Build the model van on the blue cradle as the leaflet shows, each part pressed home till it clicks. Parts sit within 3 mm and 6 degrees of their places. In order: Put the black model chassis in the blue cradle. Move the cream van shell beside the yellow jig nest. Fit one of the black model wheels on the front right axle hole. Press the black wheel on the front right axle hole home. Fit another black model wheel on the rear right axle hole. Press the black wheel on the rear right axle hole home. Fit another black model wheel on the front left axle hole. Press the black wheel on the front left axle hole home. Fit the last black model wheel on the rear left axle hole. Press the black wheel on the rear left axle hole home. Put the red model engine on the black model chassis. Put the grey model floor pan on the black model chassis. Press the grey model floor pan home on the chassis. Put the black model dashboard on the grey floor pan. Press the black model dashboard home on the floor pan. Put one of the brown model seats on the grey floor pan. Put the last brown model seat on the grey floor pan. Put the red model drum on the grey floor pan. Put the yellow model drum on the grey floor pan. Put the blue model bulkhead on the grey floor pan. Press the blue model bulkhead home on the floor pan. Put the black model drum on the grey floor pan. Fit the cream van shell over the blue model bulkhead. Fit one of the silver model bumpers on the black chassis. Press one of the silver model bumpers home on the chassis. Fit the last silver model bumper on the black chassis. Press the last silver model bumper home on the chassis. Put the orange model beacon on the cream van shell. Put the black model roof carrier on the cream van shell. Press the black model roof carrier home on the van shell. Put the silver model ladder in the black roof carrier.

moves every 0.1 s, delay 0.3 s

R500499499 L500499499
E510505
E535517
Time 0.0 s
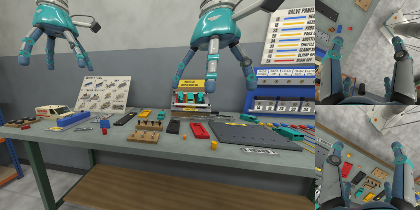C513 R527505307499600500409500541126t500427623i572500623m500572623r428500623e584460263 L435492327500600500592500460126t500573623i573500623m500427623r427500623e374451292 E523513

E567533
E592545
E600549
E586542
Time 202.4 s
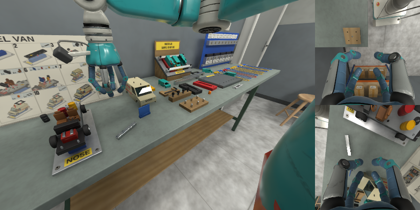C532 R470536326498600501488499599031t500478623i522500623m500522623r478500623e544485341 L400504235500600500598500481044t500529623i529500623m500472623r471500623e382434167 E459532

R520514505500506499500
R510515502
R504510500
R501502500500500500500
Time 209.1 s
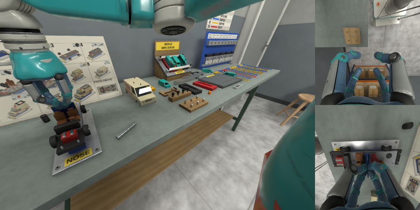C532 R436538308497600502521499598001t500495623i508500623m500508622r494500623e508486324 L400505235500600500598500481044t500529623i529500623m500472623r471500623e382434167 E459532

R500506499i460498458r539498454
R500507499i460498458r539498454
Ri460498458r539498454
Ri460498458r539498454
Ri460498458r539498454
Ri460498458r539498454
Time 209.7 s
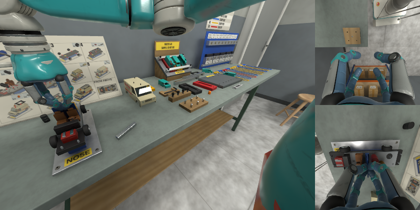C532 R436539308497600502521499598001t500495623i508500623m500508622r494500623e508486324 L400505235500600500598500481044t500529623i529500623m500472623r471500623e382434167 E459532

Rt500525481i466498471m500468473r534498468
R500501500t500509495i486499493m500487493r514499492
R500499501t500499500i501500500m500501500r499500500
R499498501t500498500i502500500m500502500r498500500
R499498501t500498499i503500499m500503499r497500499
R500497500t500497499i503500499m500504499r497500499
R500494500t500493499i505500499m500506500r494500499
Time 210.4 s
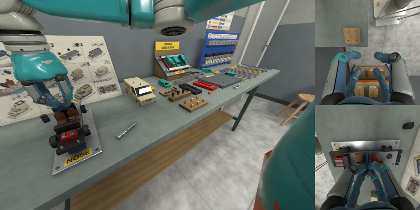C532 R436539308497600502521499598005t500492624i510500624m500510623r492500624e508486324 L400505235500600500598500481044t500529623i529500623m500472623r471500623e382434167 E459532

R500490500t500493500i505500500m500506501r494500500
R500489499t500496500i502500500m500502501r496500500
R501492499t500499501m500499501r499500501
hold
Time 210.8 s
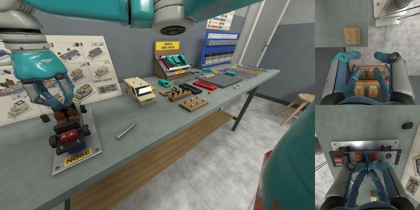C532 R436538308497600502521499598015t500487622i514500622m500515622r488500622e508485324 L400505235500600500598500481044t500529623i529500623m500472623r471500623e382434167 E459532

Rt500501500
Rt500501500
Rt500504500i497500501m500495500r504500500
R501498499499499499500t500505500i496500501m500494500r505500500
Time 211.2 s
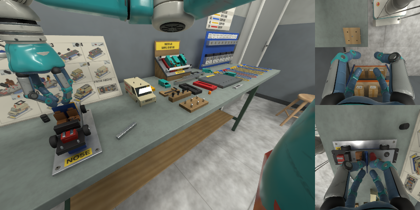C532 R436535308497600502521499598017t500485623i515500623m500515623r485500623e508484324 L400505235500600500598500481044t500529623i529500623m500472623r471500623e382434167 E459532

R501497499497498497500t500505500i495500500m500494500r505500500
Rt500505500i494500500m500494500r506500500
R501499499t500505500i494500500m500494500r506500500
R501501499t500505500i494500500m500494500r506500500
R501503500t500503499i496500498m500496498r503500498
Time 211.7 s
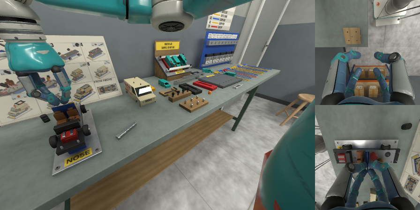C532 R436535308500600499520501598005t500491623i510500623m500509624r491500624e507484324 L400505235500600500598500481044t500529623i529500623m500472623r471500623e382434167 E459532

R501504499t500506497i492500495m500491495r509500495
R501505499i491500496m500490495r510500495
R501506498m500491496r509500496
R501507498
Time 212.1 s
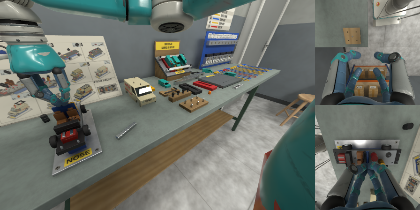C532 R437536308499600499520501598000t500493624i508500624m500507624r492500624e507485324 L400505235500600500598500481044t500529623i529500623m500472623r471500623e382434167 E459532

Ri492500496
Rm500493497
R501504498r508500496
R501502498i493500496
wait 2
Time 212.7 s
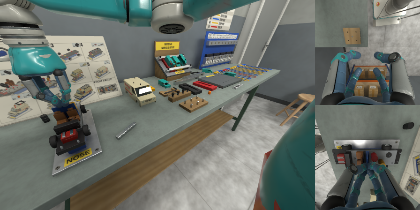C532 R437537308499600500520500598000t500493624i508500624m500506624r492500624e507485324 L400505235500600500598500481044t500529623i529500623m500472623r471500623e382434167 E459532

R501501499m500494496
R501500499t500501498i497500497m500498498r503500497
R501499499t500495499i504500498m500505499r496500498
R501497499t500491500i509500499m500510500r491500499
R501494499t500492500m500510500e499494501
R500492499
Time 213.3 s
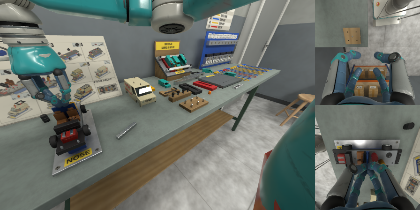C532 R437536308499600499519501598002t500492623i509500623m500507623r491500624e508485324 L401505235500600500598500481044t500529623i529500623m500472623r471500623e382434167 E459532

R500494499m500503500
Ri501500500
hold
Ri499500500
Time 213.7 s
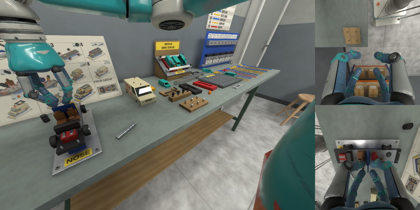C532 R437535308499600499519501598019t500484623i516500623m500516623r484500623e507483324 L400505235500600500598500481044t500529623i529500623m500472623r471500623e382434167 E459532

R501497500r501500500
R504487500
R509478500
R521477502
R531482503
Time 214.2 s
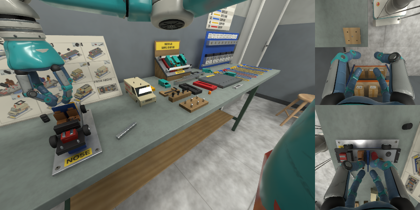C532 R437532308499600499519501598019t500484623i516500623m500516623r484500623e508482325 L400505235500600500598500481044t500529623i529500623m500472623r471500623e382434167 E459532

R534488503
R531491503
R525493502
R519495502
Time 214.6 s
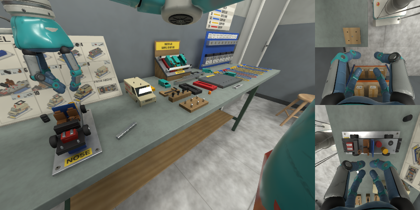C532 R448525309499600499520501598019t500484623i516500623m500516623r484500623e517480331 L400505235500600500598500481044t500529623i529500623m500472623r471500623e382434167 E459532

R511497501
hold
hold
hold
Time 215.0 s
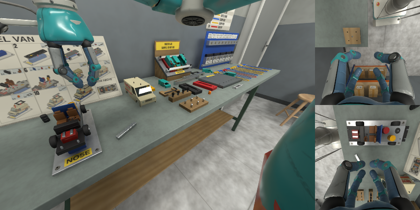C532 R457523310499600499520501598019t500484623i516500623m500516623r484500623e524480335 L400505235500600500598500481044t500529623i529500623m500472623r471500623e382434167 E459532

B502500504
B506500516
B513500534
R499499499500499500500 B519501551
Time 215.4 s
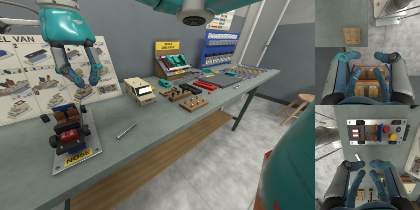C532 R457523310499600499520501598019t500484623i516500623m500516623r484500623e524480335 L400505235500600500598500481044t500529623i529500623m500472623r471500623e382434167 E459532

L499500499 B523503565
B526504572
R499499499 B527507568
B526509555
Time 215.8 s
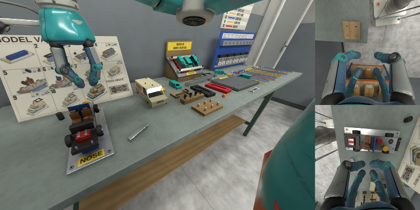C532 R457523310499600499519501598019t500484623i516500623m500516623r484500623e524480335 L401505234500600500598500481044t500529623i529500623m500472623r471500623e382434167 E459532

B523511537
B517513517
R503498500 L501498500 B510514502
L502497499
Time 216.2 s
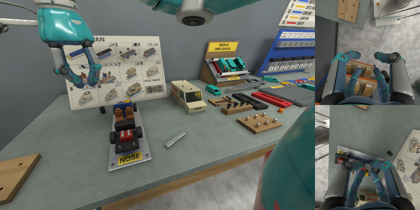C532 R456523310499600499519501598019t500484623i516500623m500516623r484500623e524480335 L401505234500600500598500481044t500529623i529500623m500472623r471500623e382434166 E460532

hold
hold
hold
hold
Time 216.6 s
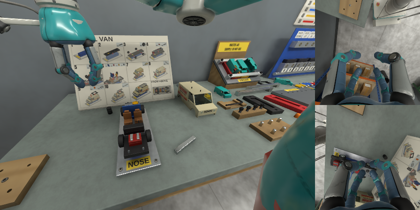C532 R457523310499600499519501598019t500484623i516500623m500516623r484500623e524480335 L401504234500600500598500481044t500529623i529500623m500472623r471500623e382434167 E459532

hold
hold
L501499499
hold
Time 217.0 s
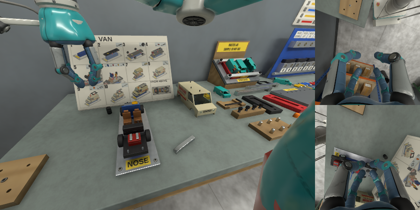C532 R457523310499600499519501598019t500484623i516500623m500516623r484500623e524480335 L400505235500600500598500481044t500529623i529500623m500472623r471500623e382434167 E459532

hold
R499507509500502500500t500493500i507500500m500507500r493500500 B500500500
R496515519500504500500t500488500i512500500m500512500r487500500
R495522526500506500500
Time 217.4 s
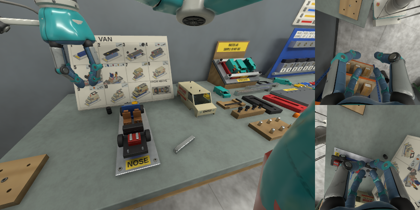C532 R457523310499600499519501598019t500484623i516500623m500516623r484500623e524480335 L400505235500600500598500481044t500529623i529500623m500472623r471500623e382434167 E459532

R493527532501507500500
R492530533501508500500r497500500
R494528530501509500500i502500500
R496526524501507500500 L501498499
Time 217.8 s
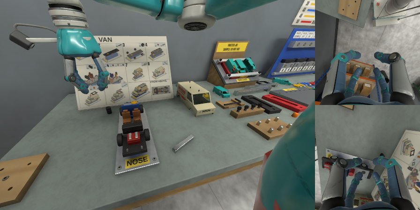C532 R454533321500600499527501596041t500472623i526500623m500527623r473500623e525484335 L400505235500600500598500481044t500529623i529500623m500472623r471500623e382434167 E459532

R496524519501505500500
R497521512500503500500
R499517506
R500509501
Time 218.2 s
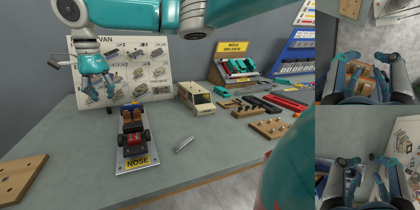C532 R452545332500600500537500593043t500472623i528500623m500528623r472500623e524489333 L400505235500600500598500481044t500529623i529500623m500472623r471500623e382434167 E459532

hold
hold
hold
R502503500t500505500i495500500m500495500r505500500
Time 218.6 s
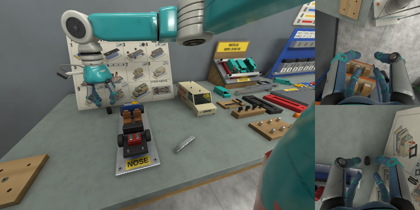C532 R451550334500600500538500593043t500472623i528500623m500528623r472500623e523492332 L400505235500600500598500481044t500529623i529500623m500472623r471500623e382434167 E459532

R503507500
R503511500t500505500m500495500r505500500
R501511499t500505500i495500500m500495500r505500500
R500510499t500505500i495500500m500495500r505500500
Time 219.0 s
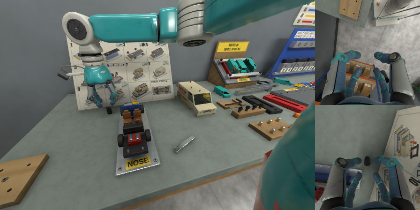C532 R452552334500600500538500593036t500476623i525500623m500525623r475500623e524493332 L400505235500600500598500481044t500529623i529500623m500472623r471500623e382434167 E459532

R500508499t500505500i495500500m500495500r506500500
R501506499t500505500i495500500m500495500r506500500
R501503500t500505500i495500500m500495500r506500500
R500500500t500505500i495500500m500495500r506500500
